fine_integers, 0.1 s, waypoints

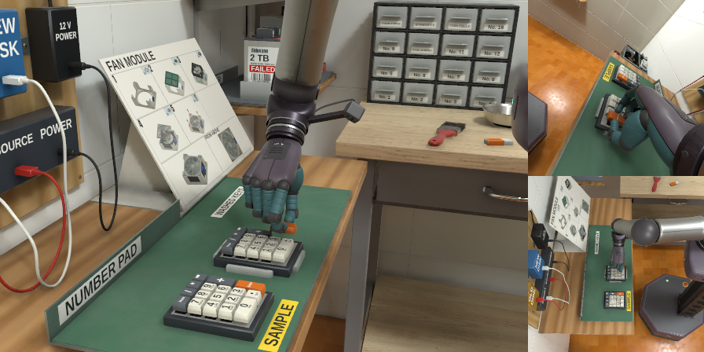R 442 94 45, -9 8 -99, -12 99 9, 5, tips 18 32 106, 18 60 108, 7 43 70, -10 41 62, -21 39 56. Base. Camera 106 791 398, 44 -83 -33, -88 -47 1
44166,9426,4456,1860,-30435,-1251,540,1776,3151,10631,1799,6049,10795,662,4334,7016,-999,4089,6227,-2142,3938,5638,0,0,0

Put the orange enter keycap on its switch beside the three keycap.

44188,9306,4344,2050,-30399,-1204,435,1758,3254,10543,1813,5836,10698,654,4325,7074,-1012,4104,6216,-2058,3932,5712,-1,-7,-6
